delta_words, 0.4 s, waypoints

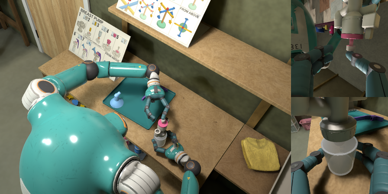R 137 1133 626, -53 31 79, 83 0 56, 55, tips 0 -36 145, 12 36 146, -12 37 146. L 111 964 638, 11 20 -97, 99 0 12, 26, tips 0 22 146, 12 -21 147, -12 -21 147. Base. Camera 1176, 5 79 61, 100 -6 0

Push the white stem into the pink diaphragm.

R right 0 tipaway 0 close 15t500527492i500478495m500476494 L down 12 tipaway 0 open 1t500501500i500500500m500500500 B500500500
